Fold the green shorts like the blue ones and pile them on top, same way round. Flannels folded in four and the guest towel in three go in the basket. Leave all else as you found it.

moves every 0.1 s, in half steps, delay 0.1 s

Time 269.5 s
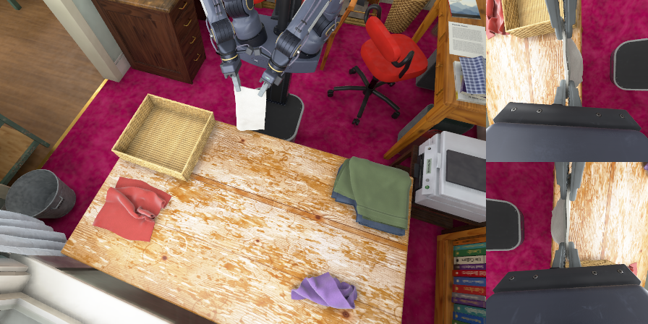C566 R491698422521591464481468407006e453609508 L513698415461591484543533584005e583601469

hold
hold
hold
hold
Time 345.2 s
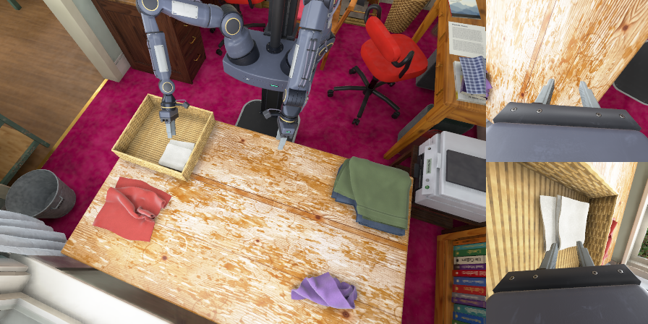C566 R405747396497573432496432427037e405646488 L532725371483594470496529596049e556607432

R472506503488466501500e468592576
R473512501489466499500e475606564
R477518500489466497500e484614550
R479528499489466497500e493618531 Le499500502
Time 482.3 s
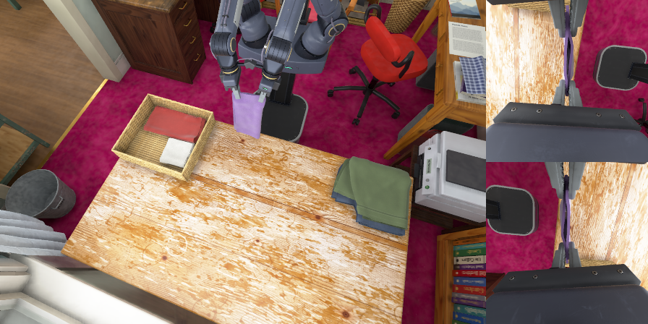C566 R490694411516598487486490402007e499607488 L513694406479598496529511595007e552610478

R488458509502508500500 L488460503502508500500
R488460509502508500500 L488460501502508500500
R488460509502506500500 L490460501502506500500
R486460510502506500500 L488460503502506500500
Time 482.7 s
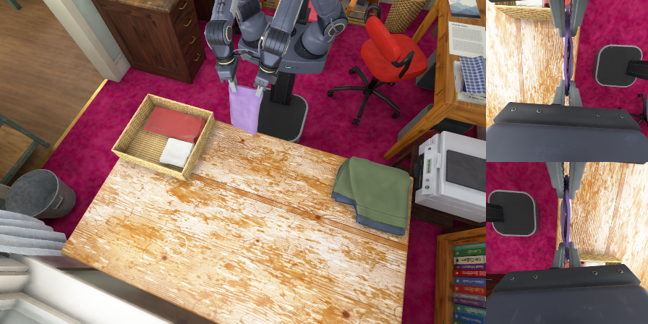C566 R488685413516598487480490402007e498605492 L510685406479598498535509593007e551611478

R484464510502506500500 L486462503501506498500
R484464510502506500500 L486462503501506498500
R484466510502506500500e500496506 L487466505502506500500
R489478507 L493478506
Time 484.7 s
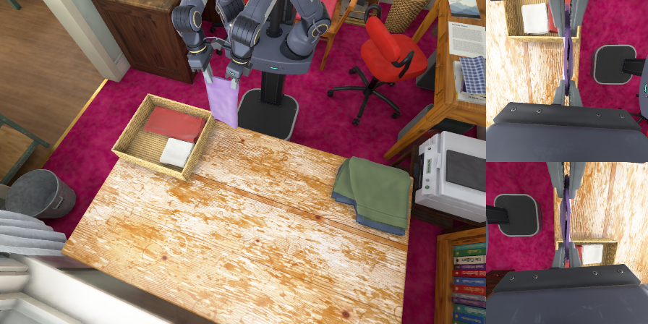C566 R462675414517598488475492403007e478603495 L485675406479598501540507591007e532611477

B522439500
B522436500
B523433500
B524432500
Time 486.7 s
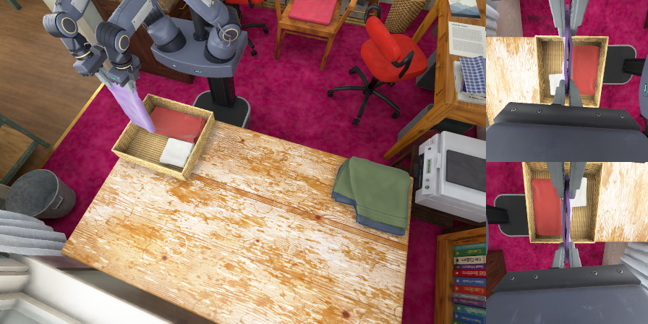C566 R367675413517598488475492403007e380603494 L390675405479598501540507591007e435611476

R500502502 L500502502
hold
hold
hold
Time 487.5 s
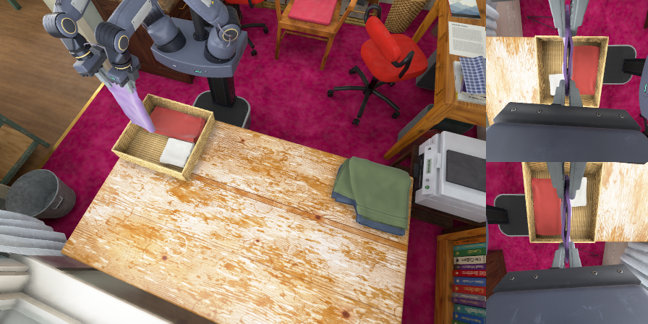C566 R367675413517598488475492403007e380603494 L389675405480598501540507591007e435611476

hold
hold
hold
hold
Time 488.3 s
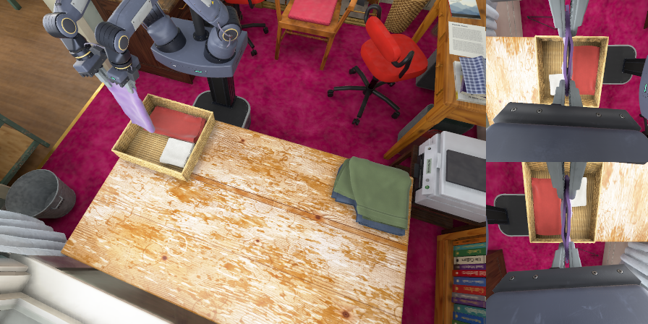C566 R367675413517598488475492403007e380603494 L389675405480598501540507591007e435611476

hold
hold
R500520502502500500500 L502520501
R500540502 L502540501502500500500
R500552500504500499500 L502552500
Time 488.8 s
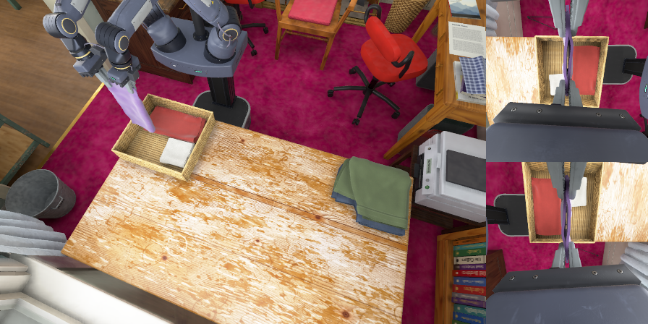C566 R367676413517598488475492403007e380603494 L389676405479598501540507591007e434611476

R500548500 L502548500501498498500
R500544500502500500500 L502544500503498497500
R500542502504500499500 L502540501
R500540502 L502540500502500500500
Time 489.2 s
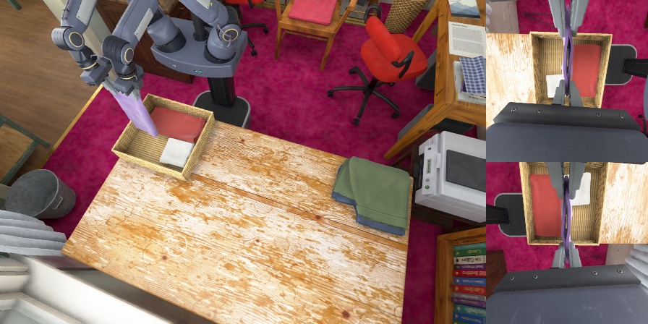C566 R367688413518598491475495403007e379606489 L389687405481598504539504592007e431614473

R500538502502500500500 L502540500502500500500
R500536500502500500500 L502536500502500500500
R500534500e507514478 L502536500502500500500
R500532500502500501500e507514480 L502534500502500500500
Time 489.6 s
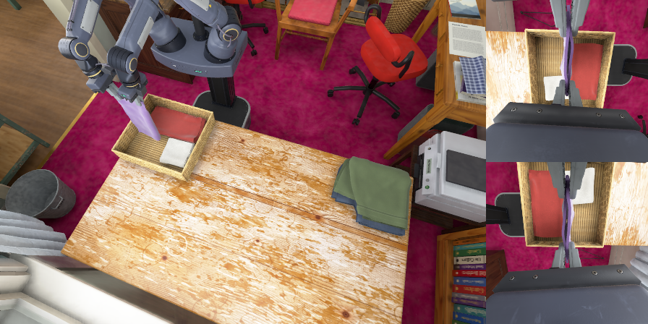C566 R367694412518598492475497403007e379608486 L389694405481598505539503592007e429616472

R500530500504500501500e503514481 L502530500501500498500
R499526496 L501526496501500498500
R498522490 L499522490502500500500
R493518479500500500500 L495518481
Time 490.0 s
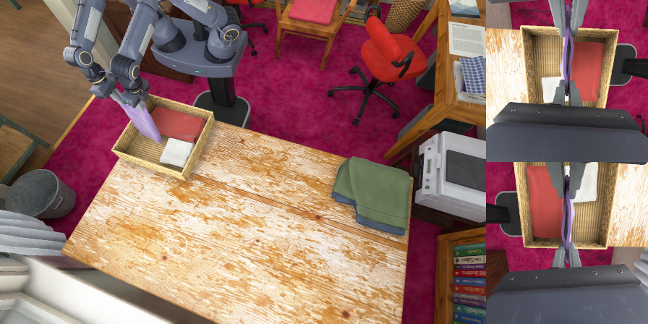C566 R366701412518598495475499403007e380610482 L389701404482598506539501592007e427619470

R489516472 L491516471
R487518466 L489518466
R489518466498500500500 L491518463498500500500
R489518464496500501500 L489518464496500501500
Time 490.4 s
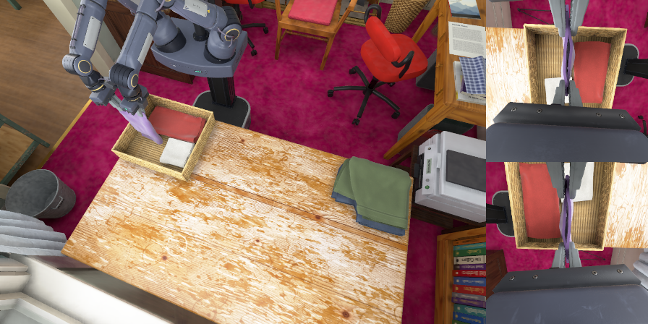C566 R364704406518598495476499403007e378615476 L387704398482598507539501592007e425624464

R489518466494500501500 L489518466494500501500
R489518466494500501500 L489518466494500501500
R488520468494500501500 L490520469494500501500
R491522471495500503500 L493522471494500501500
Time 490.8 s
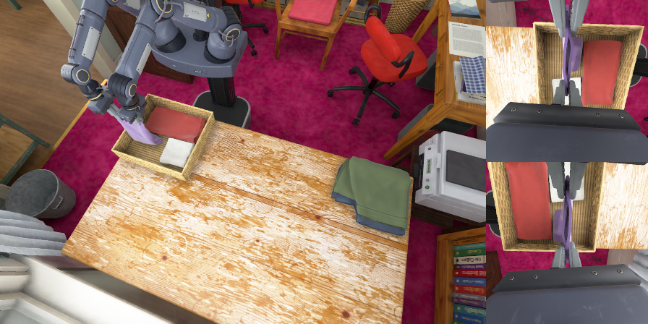C566 R362708398518598492476496403007e377621471 L384708390481598504539504592007e424630458

R491522473495500503500 L491522473495500503500
R492522475494500501500e501524479 L494524475495500503500
R493522479494502501500 L495522479494500501500
R497516488 L497514486
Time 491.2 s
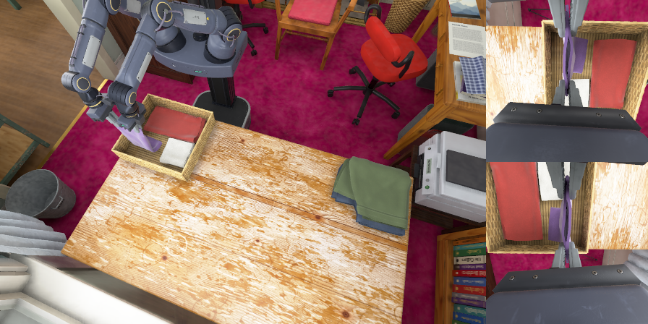C566 R359713391517598488476492403007e376626466 L382713384480598501539508592007e423635454

hold
hold
hold
R500500502
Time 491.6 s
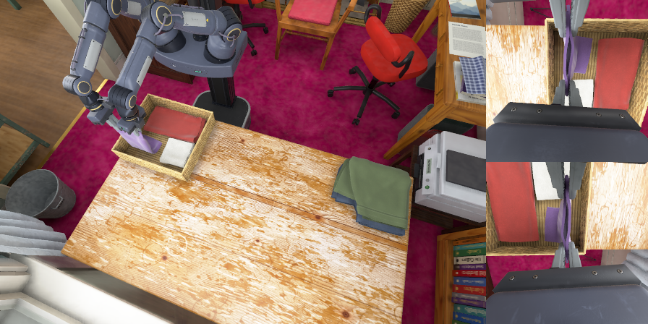C566 R359715390516598487475491404007e376627465 L381715382480598499539509592007e422637453

hold
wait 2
R496510493498500500500 L496510493498502500500
R490520486497502503500 L491522482496504501500
R489528482495504503500 L488528476495506503500
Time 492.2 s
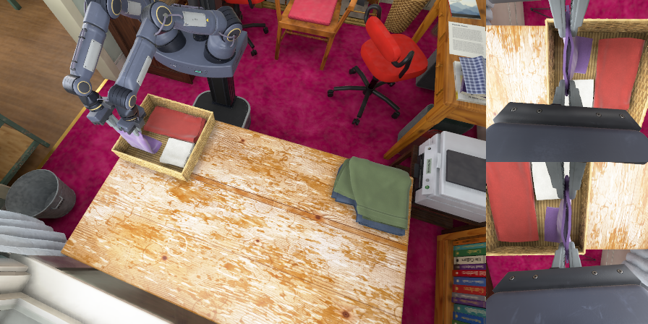C566 R358715389516598486475490404007e376628465 L381715381479598499539510591007e422638452

R489528482494506501500 L488528478495506503500
R490526484494504501500 L489526482494504501500
R490526486497504503500 L489526482494504501500
R490528486495504503500 L491528482495504503500
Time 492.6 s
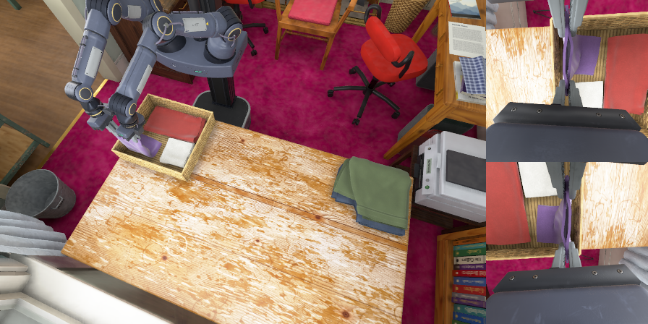C566 R356722384514597482472486405007e374633461 L378722376478597496543514589007e421645448

R490528486494504501500 L492530484495504503500
R491530488494504501500 L490530484495504503500
R491532488493504504500 L488532485494504501500
R491530488493504504500 L490530484492504502500
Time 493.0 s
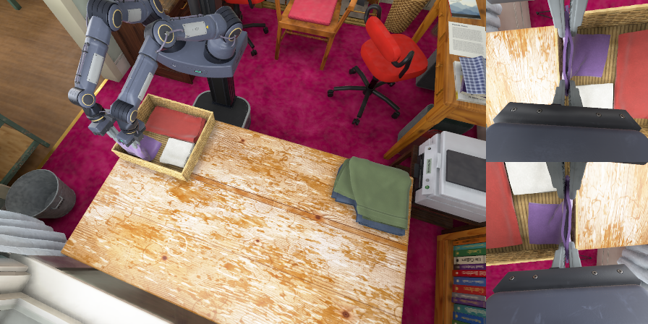C566 R354727381512597479470483406007e373636460 L376727372476597493545517588007e421649445

R492530492495504503500 L493530487493504504500
R494526493493504504500 L494526493493504504500
R497524497493504504500 L497526495493502504500
R500522500491502504500 L500520498491502504500
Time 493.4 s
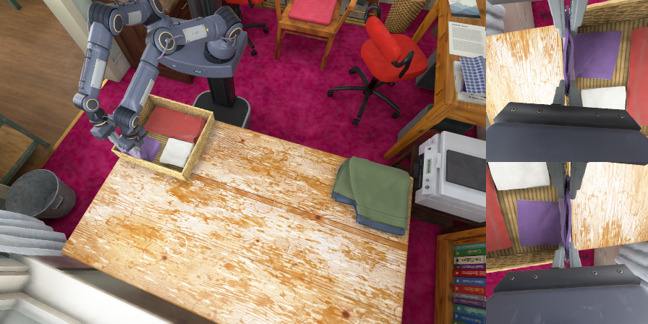C566 R352733379509596474468478408007e373639458 L374733369474596490547522585007e421654444

R503522505489502505500 L501520504489502505500
R504516509487502505500 L502516510487502505500e499476513
R503514514487502505500 L503516514487502507500
R506514517487502505500 L506514515487502507500
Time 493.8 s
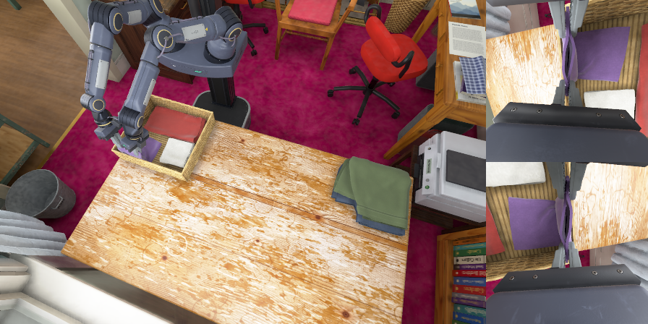C566 R352738380505594467467470410007e373637459 L373737370471594483548530583007e420652446

R507514521487500505500 L507512519487502505500
R506506515 L506508515
hold
hold
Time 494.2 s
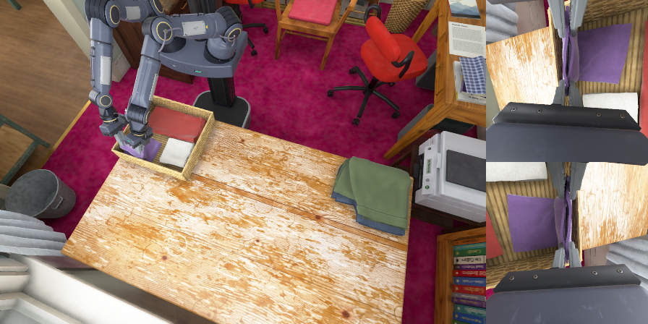C566 R353740383502591459468462413007e372634461 L374740373467591476547538579007e420646449

R500502502
hold
R501502504 L503502503498500500500
R505508511497502503500 L506508509497500503500
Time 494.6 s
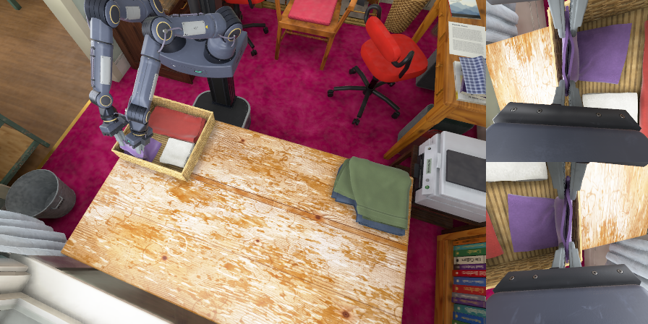C566 R353740383502591459468462413007e372634461 L374740373467591476547538579007e420646449

R509516518493502504500 L510516516493500504500
R512520522491502504500 L511520520491500504500
R508522523491504504500 L510520522491502504500
R510522524491504504500 L512522522491502504500
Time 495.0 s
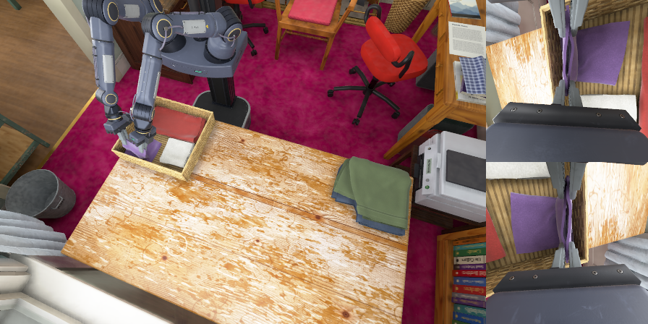C566 R354743386499589455467457416007e371632462 L376743376464589471546543577007e420644450

R512520524491502504500 L514520521493500504500
R512520524 L514520521495500503500
R510520524497502503500 L512522522496502501500
R510520524497502503500 L512522522496502501500
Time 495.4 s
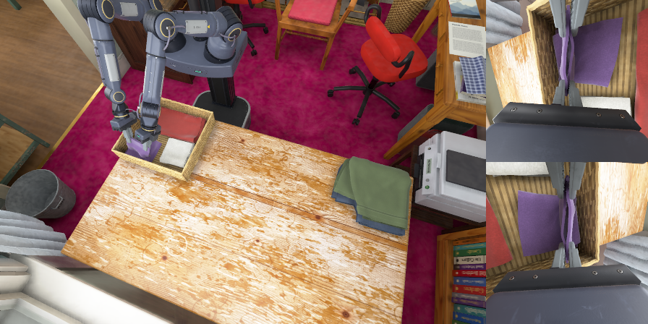C566 R357748392496587450467452419007e366632463 L378748381462587467546548574007e425640448

R510520524 L512520524496502501500
R512522524496502501500 L512520524497502503500
R510520522 L511518520
R510520522 L511518520
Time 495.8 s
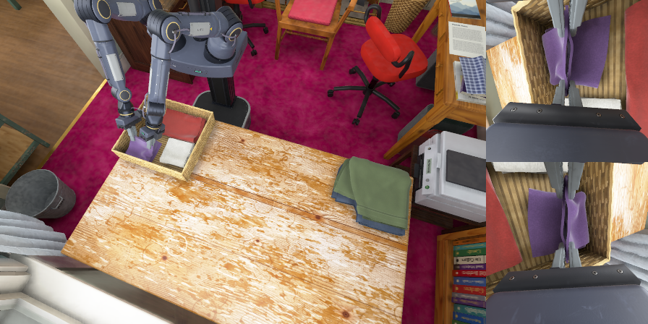C566 R358752396494586448466450420007e363633464 L380751385460585466546551573007e429639444

R509518520 L509518520
R509518520e484506500 L511518518
R509516518e484506502 L511518518
R508516516 L508516516
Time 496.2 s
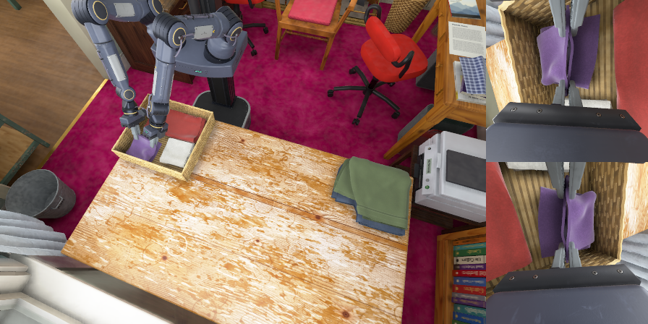C566 R360755400494585448466450420007e359635464 L381755388460585466546551573007e434640440

R506514515 L508514515
R502508510 L504508509
hold
R500500502
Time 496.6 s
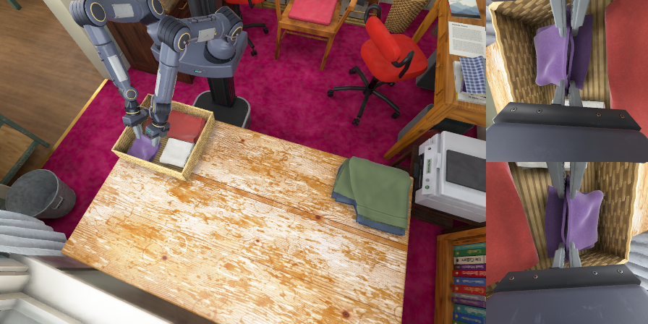C566 R361757402494586448467450420007e357636464 L382757391460585466546550573007e438641436

hold
L503502503
R503502503499500502500 L503502505498500500500
R503504505 L506504507
R506504507 L506506507498500500500
R504504507498500500500 L506504507
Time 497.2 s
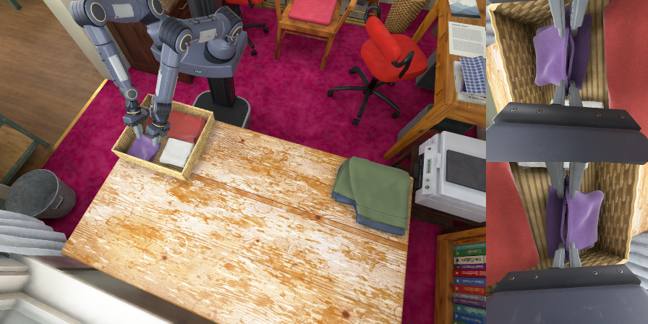C566 R361757402494585448467449421007e357637464 L383757391460585466546551573007e440641435

R504504509 L504504509498502500500
R504504509498500500500 L504504507
L503504505498500500500
hold
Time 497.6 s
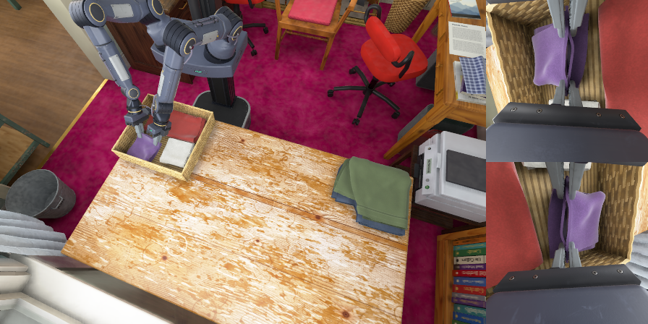C566 R362758404494585447467448421007e355637464 L383758393460585465547552572007e443642433

hold
hold
R500500502500500500515 L502500501500500500515
hold
hold
